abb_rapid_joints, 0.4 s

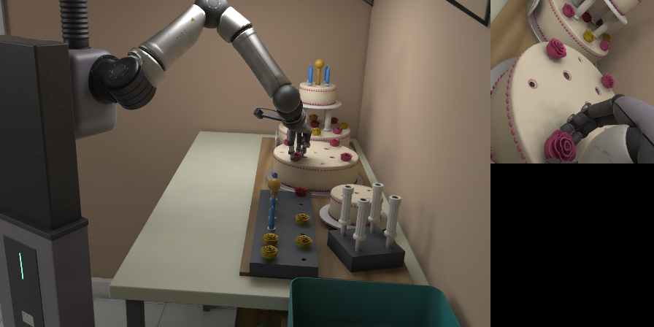R joints 133 13 -51 107 98 -49 -120, 424 -437 114, 1 0 -100, 100 -2 1, 26, tips 14 20 104, 19 59 105, 5 58 105, -8 36 47. Torso joints 773. Base. Camera -799 -1044 547, 80 51 -32, 54 -84 3
MoveAbsJ [133.1,12.8,-50.5,106.8,97.7,-48.8,-119.6], vmax, fine, tool0;
g_MoveTo 25.8;
Set_thumb [13.8,20.3,104.3];
Set_index [19.5,59.5,105.1];
Set_middle [4.9,57.8,104.9];
Set_ring [-8.1,35.9,47.0];
Set_torso [773.3];
Set_base [0.0,0.0,0.0];

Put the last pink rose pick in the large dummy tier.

MoveAbsJ [134.3,11.7,-51.5,107.2,95.9,-49.1,-117.8], vmax, fine, tool0;
g_MoveTo 35.4;
Set_thumb [13.9,15.5,104.3];
Set_index [19.4,64.3,105.0];
Set_middle [4.9,62.4,104.7];
Set_ring [-8.1,35.9,46.9];
Set_base [0.0,0.1,0.0];
